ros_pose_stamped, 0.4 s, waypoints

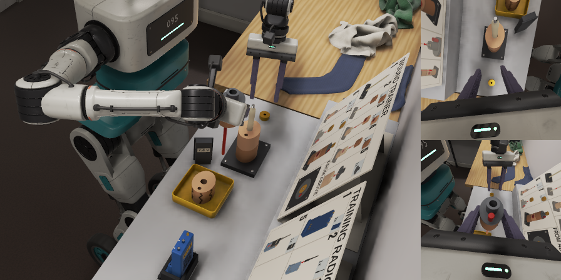R 434 -151 277, -13 75 -65, 99 16 -1, 57. L 411 73 146, 10 -23 -97, -91 -42 0, 55. Base. Camera 855 -932 1071, -36 60 -72, 83 56 5
right_pose: {position: {x: 0.4341, y: -0.1510, z: 0.2767}, orientation: {x: -0.588, y: -0.691, z: -0.270, w: 0.323}}
right_gripper: {position: 0.0571}
left_pose: {position: {x: 0.4113, y: 0.0735, z: 0.1463}, orientation: {x: 0.834, y: -0.536, z: 0.106, w: 0.068}}
left_gripper: {position: 0.0549}
base: {forward: 0.0000, left: 0.0000, turn_left: 0.000}

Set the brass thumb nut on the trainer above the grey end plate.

right_pose: {position: {x: 0.4313, y: -0.0330, z: 0.2592}, orientation: {x: -0.588, y: -0.690, z: -0.272, w: 0.323}}
right_gripper: {position: 0.0471}
left_pose: {position: {x: 0.3965, y: 0.1322, z: 0.1146}, orientation: {x: 0.929, y: -0.366, z: 0.047, w: 0.021}}
base: {forward: -0.0001, left: 0.0000, turn_left: 0.000}
